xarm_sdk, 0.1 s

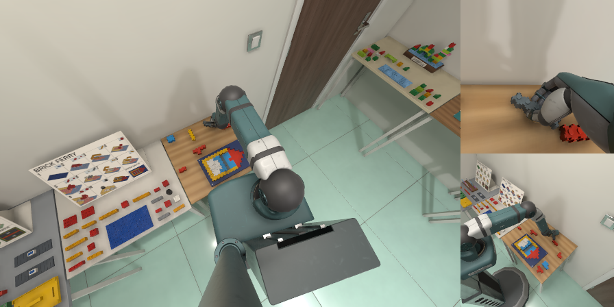R 682 101 23, 12 36 -93, 93 -35 -1, 19, tips 15 30 124, 21 65 125, 4 65 125. Base. Camera -2 157 994, 40 -11 -91, -27 -96 0
arm.set_servo_cartesian([681.6, 101.2, 22.8, -179.1, -22.3, 68.9])
arm.set_gripper_position(170)
arm.move_thumb(14.9, 30.4, 124.0)
arm.move_index(21.0, 64.8, 124.9)
arm.move_middle(4.1, 64.5, 124.5)
base.move(0.0, 0.0, 0.0)

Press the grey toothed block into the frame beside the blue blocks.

arm.set_servo_cartesian([679.9, 99.9, 21.4, -178.9, -38.3, 55.2])
arm.set_gripper_position(42)
arm.move_thumb(15.1, 32.5, 124.2)
arm.move_index(20.9, 63.7, 124.8)
arm.move_middle(4.1, 63.2, 125.1)
base.move(-0.1, 0.0, 0.0)
